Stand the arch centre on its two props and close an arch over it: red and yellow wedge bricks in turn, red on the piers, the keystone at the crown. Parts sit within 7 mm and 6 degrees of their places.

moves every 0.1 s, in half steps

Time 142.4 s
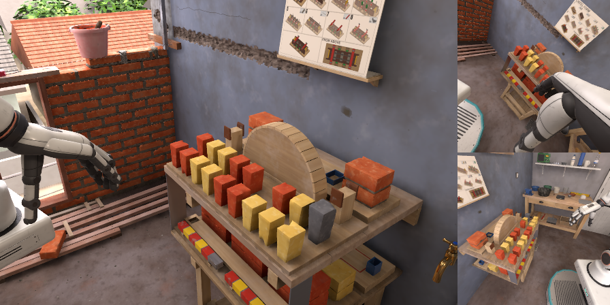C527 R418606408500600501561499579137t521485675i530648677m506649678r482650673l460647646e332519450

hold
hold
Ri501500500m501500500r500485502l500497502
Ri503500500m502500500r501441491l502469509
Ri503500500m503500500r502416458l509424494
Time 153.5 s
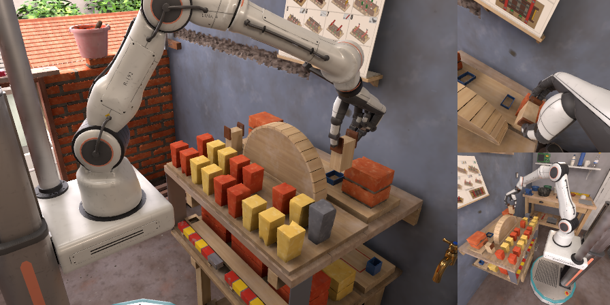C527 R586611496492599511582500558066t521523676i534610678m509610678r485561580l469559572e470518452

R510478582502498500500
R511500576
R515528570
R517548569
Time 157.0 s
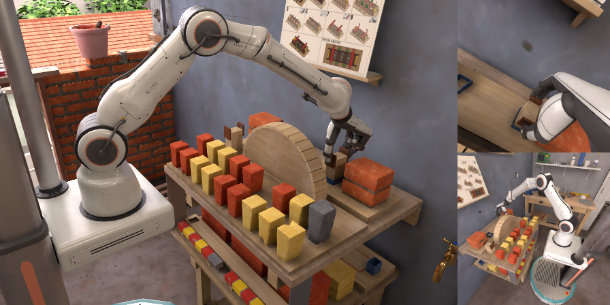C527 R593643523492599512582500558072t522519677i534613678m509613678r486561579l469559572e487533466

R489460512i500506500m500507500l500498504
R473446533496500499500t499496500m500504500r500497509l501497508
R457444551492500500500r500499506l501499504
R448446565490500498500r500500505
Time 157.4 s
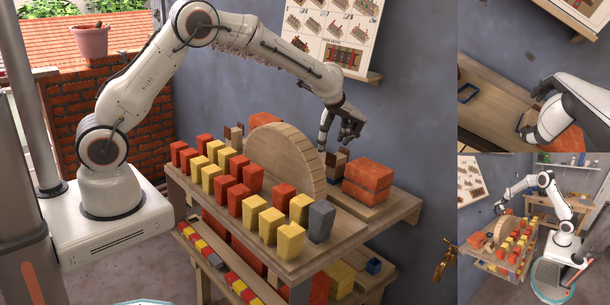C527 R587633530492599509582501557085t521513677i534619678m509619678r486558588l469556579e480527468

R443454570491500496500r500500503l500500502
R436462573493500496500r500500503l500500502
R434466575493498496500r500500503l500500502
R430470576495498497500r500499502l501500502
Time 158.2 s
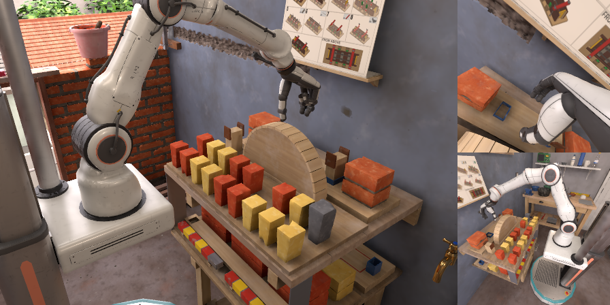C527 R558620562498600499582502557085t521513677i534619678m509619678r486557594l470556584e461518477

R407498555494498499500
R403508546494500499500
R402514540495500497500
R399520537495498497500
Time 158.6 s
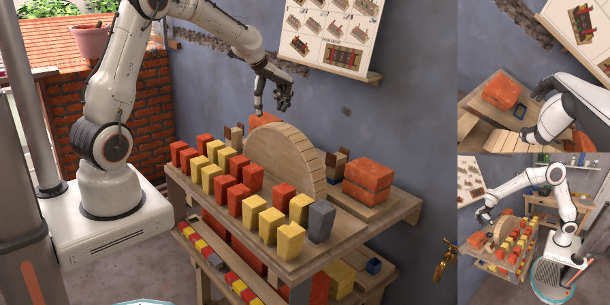C527 R537621572501600494582503557085t521513677i534619678m509619678r486557594l469555585e452515480

R401522535496498497500
R404524534496500497500
R404528532496500497500
R417528526497500495500
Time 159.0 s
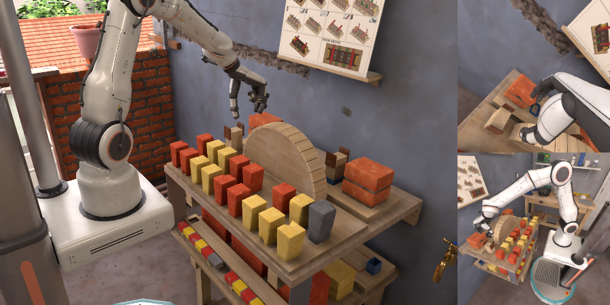C527 R516626580505599491582501557085t521513677i534619678m509619678r486557594l469555585e444514482

R431528521
R454524513
R476520505
R492514500500500500500
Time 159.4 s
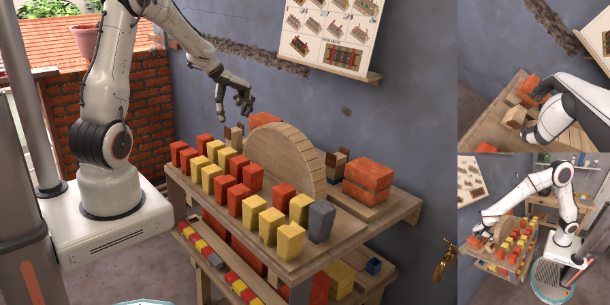C527 R505631584507599490582500557085t521513677i534619678m509619678r486557594l469555585e441515485

hold
hold
hold
hold
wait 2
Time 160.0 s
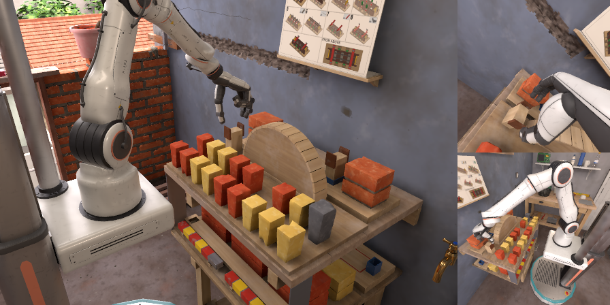C527 R505632584507599490582500557085t521513677i534619678m509619678r486557594l469555585e441515485

hold
R502514498
R502530500498498500500
R502546500
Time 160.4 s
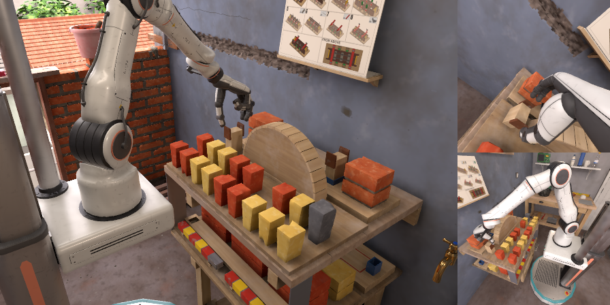C527 R505636584507599489582500558085t521513677i534619678m509619678r486557594l469555585e442516487

R502548500t500503500i500497500m500497500
R502544498t500509500i500492500m500491500
R500532498t500512500i500488500m500488500
R500516498t500511500i500489500m500489500
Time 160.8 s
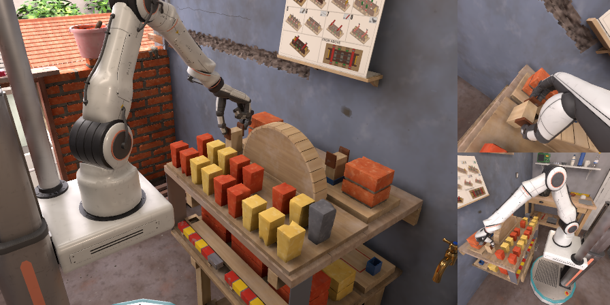C527 R506645584507599489582500558069t521521677i534611678m509611678r486557594l469555585e444519491

Rt501508499i499496499m500497499r500500499l501501499
Rt502524496i499491498m499491497r500500496l501501497
Rt503539491i498484497m499484495l501501496
Rt503539491i498482497m499483495r500500496l501501496
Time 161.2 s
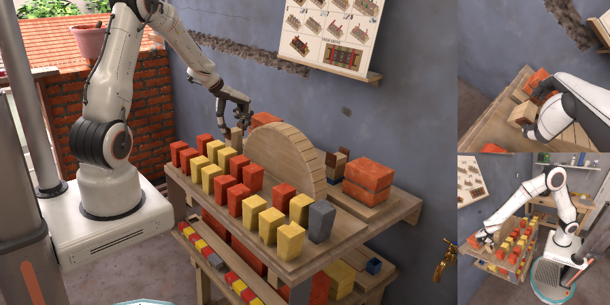C527 R506645584507599489582500558066t521523676i533610678m509610678r486557590l470556581e444519491

Rt503540491i498479497m499479495r500500496l501501496
R500498498r500500496
R503482496m500480495r500501496l500501497
R507462495t503538491i499480497m500481495r500501496l500501497
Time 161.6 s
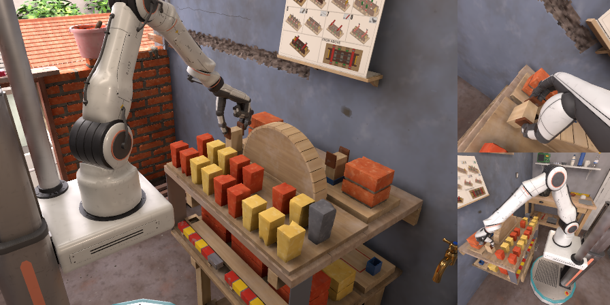C527 R506643584507599489582500558066t521523677i533610678m509610678r486558586l470558577e444518491

R518436491t503536492i499482497m500483495r500501496l500501497
R529418487t503534493i499483497m499484496r500501496l500501497
R542410484500502498500t503532493i498484497l500501497
R551414480500502498500t502531494i498484498m499485496r499501497
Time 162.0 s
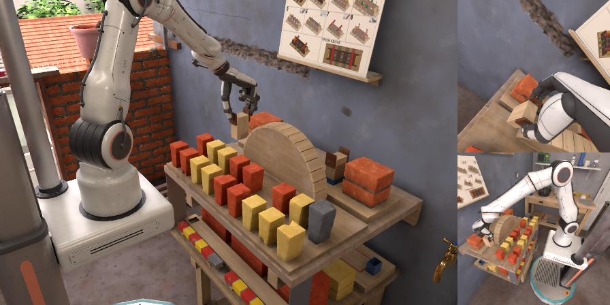C527 R513626581508599489582499557066t521523677i533610678m509610678r486559581l469559573e442514484

R562418478i499485498r499502498
R567424479500500498500
R578438479
R584454480
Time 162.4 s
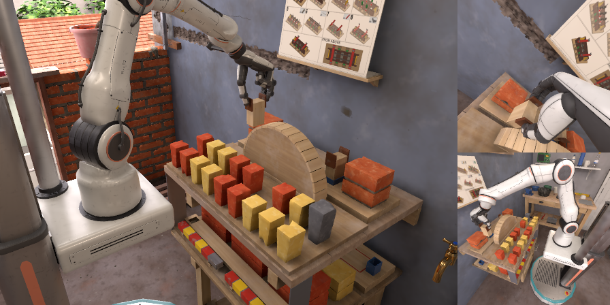C527 R528611577509599490582499557066t521523677i534610678m509610678r486560580l469559572e444513479

R584480480
R581502482
R578528485
R574548488
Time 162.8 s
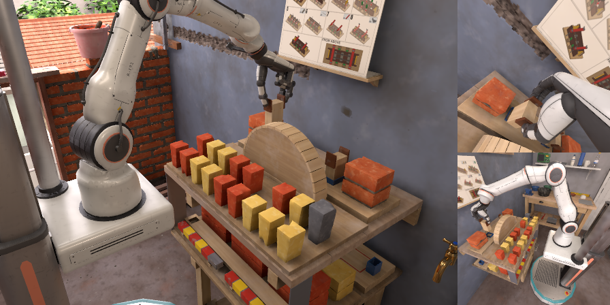C527 R545613574508599489582499557066t521523677i534610678m509610678r486560580l469559572e452516481

R564568495500498500500
R553578498
R539576500502500500500
R525564499502500500500
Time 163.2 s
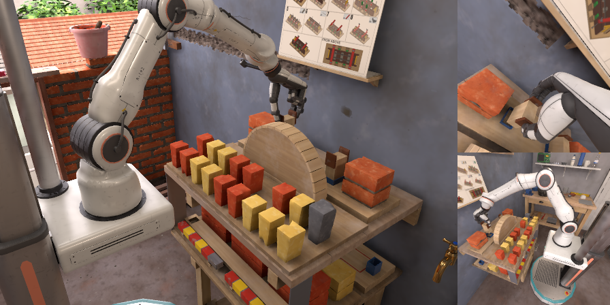C527 R556629574506599489582501558066t521523677i534610678m509610678r486560580l469559572e462523487

R511544498
R502528498
R500510500
R500504498
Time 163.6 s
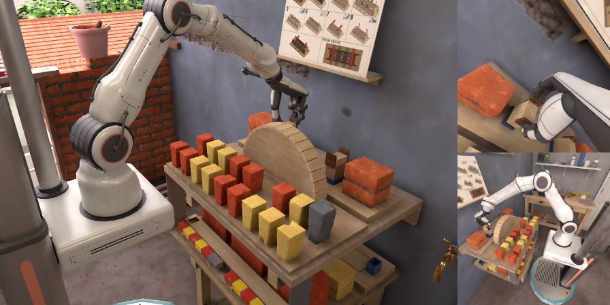C527 R557635574507599489581501558066t521523677i534610678m509610678r486560580l469559572e464526489

R498500498
hold
hold
R500498498
R500500498
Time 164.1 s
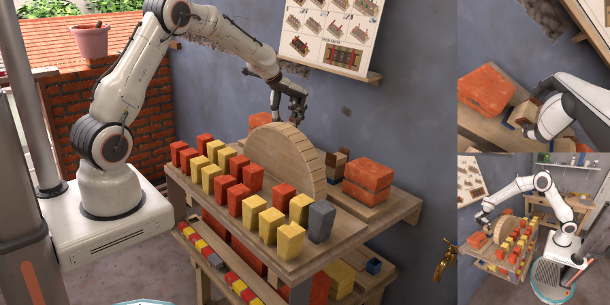C527 R557635574507599490581500558066t521523677i534610678m509610678r486560580l469559572e464526489

R500510498
R500520498502498500500
R500524500
R500522498502500500500
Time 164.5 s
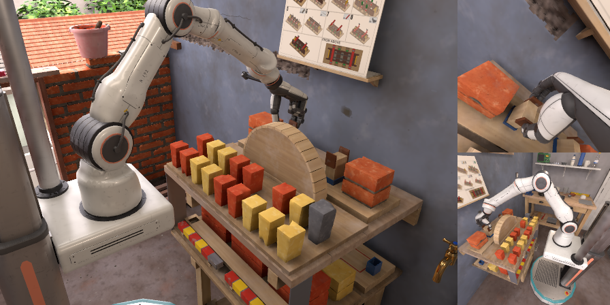C527 R557639575507599490581500559066t521523677i534610678m509610678r486560580l469559572e465527490

R500520498
R500518498
R500510498
hold
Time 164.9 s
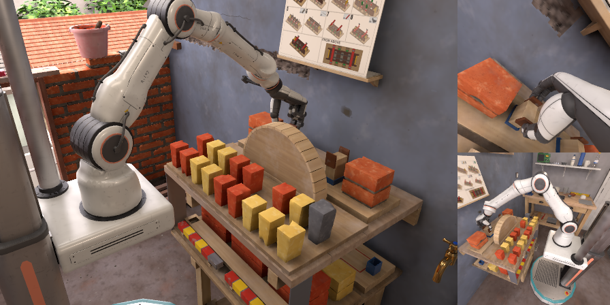C527 R557642575507599490581500558066t521523677i534610678m509610678r486560580l469559572e466528491

R501500496
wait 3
R500502498t501516498i499492499m500492498
Rt500499500i500499500m500499500
Ri500501500m500501500
Rt500499500i500502500m500502500
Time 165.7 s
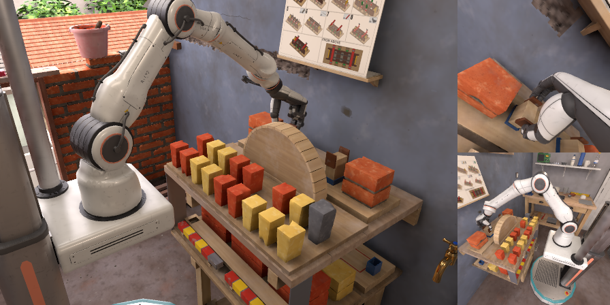C527 R557642575507599491581500558069t521520677i534611678m509611678r486560580l469559572e466528491

Rt500499500i500502500m500502500
R499496496t500498500i500503500m500502500
R499480496t500493500i500507500m500506500r500500504l501498503
R499460494t500495500i500505500r500498505l501496505
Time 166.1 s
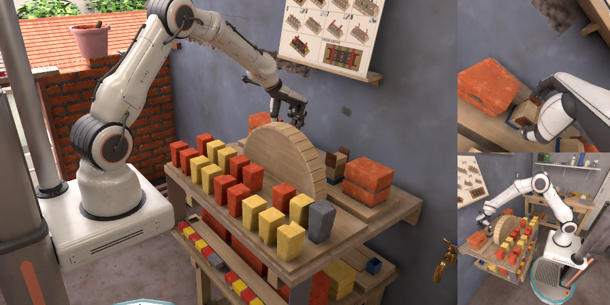C527 R557641574507599491581500558076t521518677i534615678m509614678r486560581l469559573e466528491

R497436485498500500500t500497500i500502500m500503500r500496506l500499506
R493422472496502499500t500505500i500497500m500496500r500498511l501498509
R492414460495502497500t500506500i500495500m500495500
R488418447495500497500t500506500i500495500m500495500l501499505
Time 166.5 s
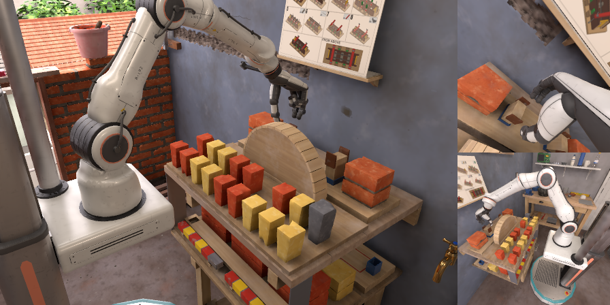C527 R555626569508599489582500558075t521518677i534615678m509614678r486557592l470555583e460521484

R485426434495500497500i500499500m500499500r500500501
R483440423493502496500t501512499i499494500m500494499r500500497l500501498
R480458416491502496500t500501500i500498500m500498500r500499500l501500500
R479472412491500496500t501509499i500493499m500494499r500500498l500500498
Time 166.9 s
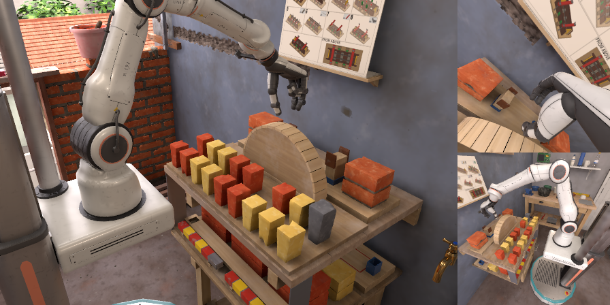C527 R552612554512598484582499557061t522527676i533610678m509609677r486557592l470556583e451513473

R480482406493500496500t500495501i500501500m500502501r500500502l500500501
R482490407495500497500t500496500i500502500m500502500l500500501
R483498421494500499500
R486504438
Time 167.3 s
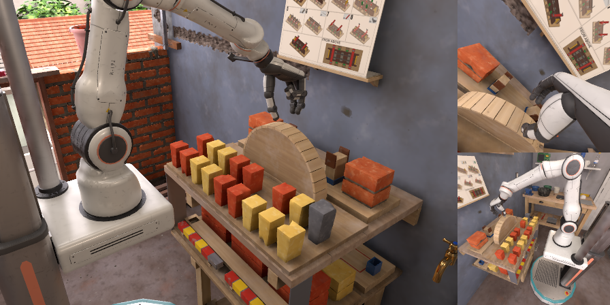C527 R547610535515597481582498558067t521523677i533611678m509611678r486557594l469555584e441508462

R492508460t500499500
R498510479
R500510490
R501506494
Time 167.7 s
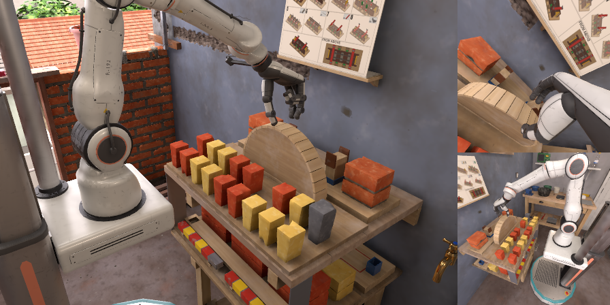C527 R546611530515597480582499558068t521522676i534611678m509611678r486557594l469555585e439507459

hold
R500502498
hold
hold
R502516498
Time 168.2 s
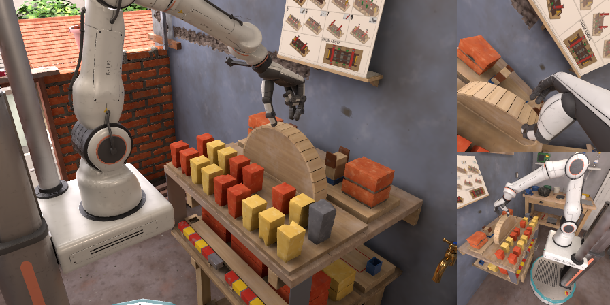C527 R546612530515597480582500558068t521522676i534611678m509611678r486557594l469555585e439507460

R502532498
R501548496498500500500
R501552496t500503500i500497500m500498500
R500546498t500509500i500492500m500492500
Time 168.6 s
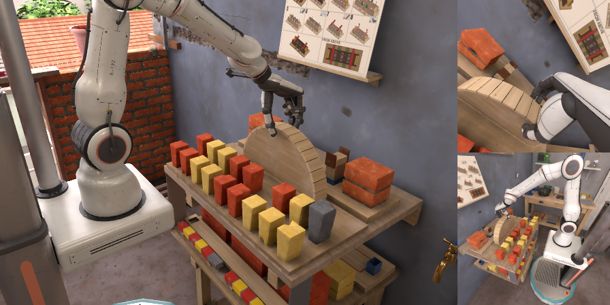C527 R546622529515597479582500558066t521523677i534610678m509610678r486557594l469555585e443508462

R500534498t500512500i500488500m500489500
R500516498t500511500i500489500m500489500
R500504498t501508498i500497499m500497499r500500499l501500499
Rt502523495i499491498m500492497r500500496l501501496
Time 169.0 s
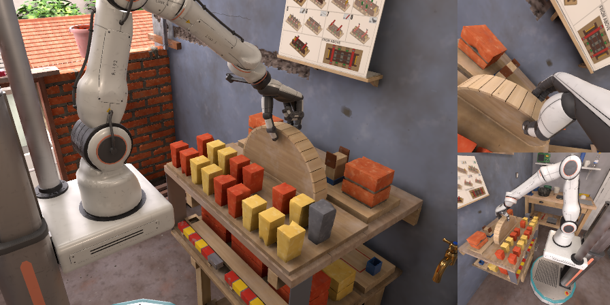C527 R546625529515597479582500558052t521530677i534603678m509603678r486557593l470555584e444509464

Rt503537489i498484496m499485494
Rt503536489i498482495m499484494r500500496l501501496
Rt504538489i498479495m499481494r500500496l501501496
R502498498r500500496
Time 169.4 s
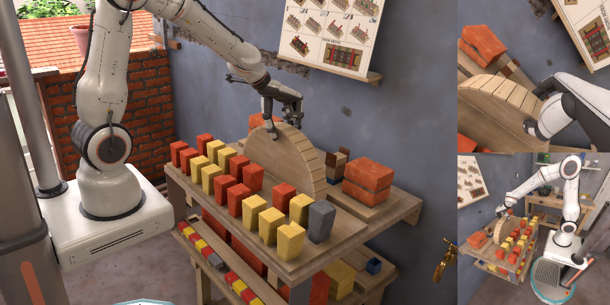C527 R546625529515597479582500558050t521532676i534602678m509603677r486557588l470557579e444509464

R502482498t504538489r500501496l500501497
R504460501r500501496l500501497
R507428504
R513406507r500501496l500501497
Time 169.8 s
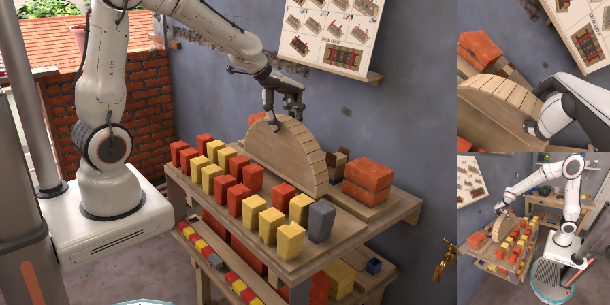C527 R547616530515597479582500558050t522531676i534602678m509602677r486558583l470558575e442508462

R520400512
R527402518t503537489i498481495m500483494r499501497l500501498
R536406524
R544416527i498481496r499502499
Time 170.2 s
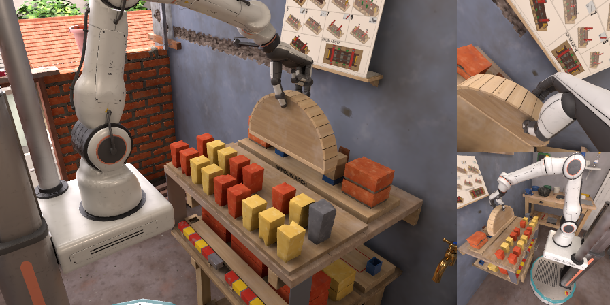C527 R553596535515597479582500558050t522531676i534602678m509602677r486559580l469559573e441508461

R547436528
R549456528
R558472536
R565484544t503536490m499483495r500502499
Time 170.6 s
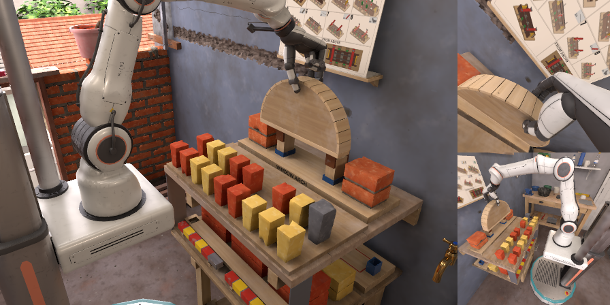C527 R565588542514597479582501558050t522531676i534602678m509602677r486560580l469559573e450511468

R563496541
R551504531
R531506518t502535490i498482496m499484495
R515506509t502534491
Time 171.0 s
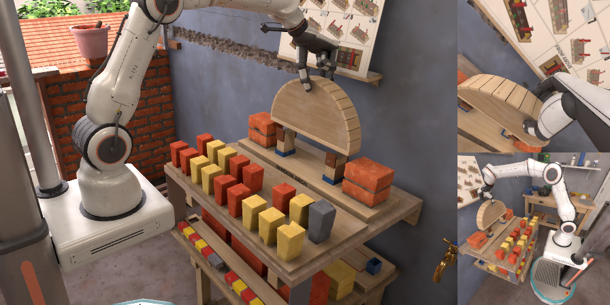C527 R574590549514597478582501558050t522531676i534602678m509602678r486561579l469559573e460517475

R504502501t502533491
R500500498i498483496
hold
hold
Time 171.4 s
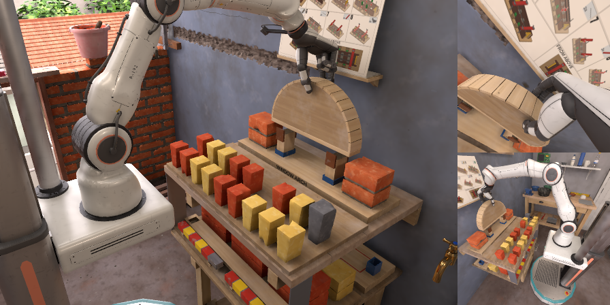C527 R575591549515597479582500558050t522531676i534602678m509602678r486561579l469559573e460517475

hold
hold
R498506498
R496518497500498500500
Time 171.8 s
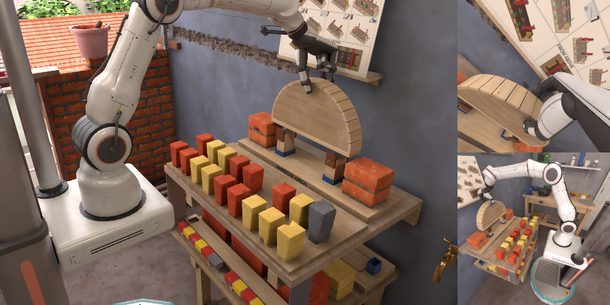C527 R574592549515597479582500558050t522531676i534602678m509602678r486561579l469559573e460517475

R496524497
R498522498
R500518498
R498514498
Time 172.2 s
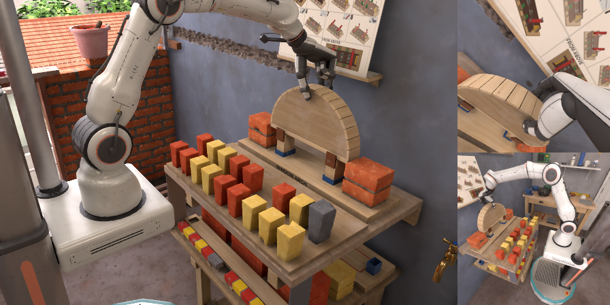C527 R574598549515597479581500558050t522531676i534602678m509602678r486561579l469559573e461518476

R498506498
hold
R501498496
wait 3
R498502498t501517497i499491499m500492498
R498504498t500499500i500499500m500499500
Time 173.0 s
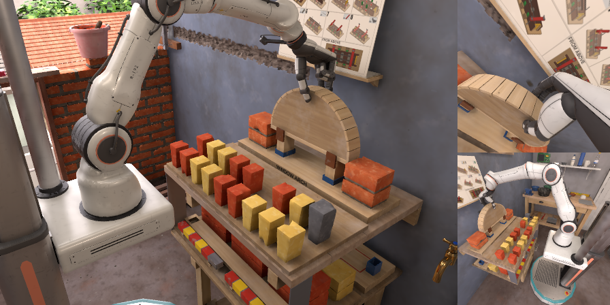C527 R574599549515597479581500558050t522531676i534602678m509602678r486561579l469559573e461518476

Ri500501500m500501500
Rt500499500i500502500m500502500
Rt500499500i500502500m500502500
R501496496t500498500i500503500m500503500
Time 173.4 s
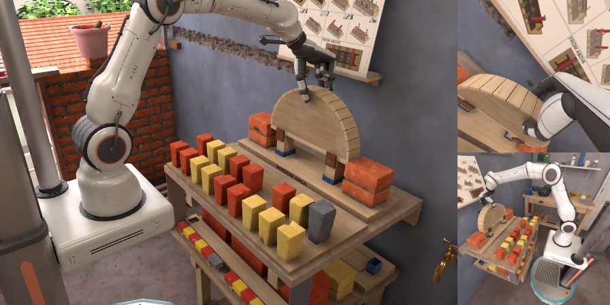C527 R574599549515597479581500558055t522528677i534605678m509605678r486561579l469559573e461518476

R501478496500500498500t500491500i500508500m500508500r500497504l501498503
R499460496501500496500t500493500i500507500m500507500r500496505l501497505
R493446495498500489500i500503500m500503500r500497510l501497508
R485442491495500485500l500499505
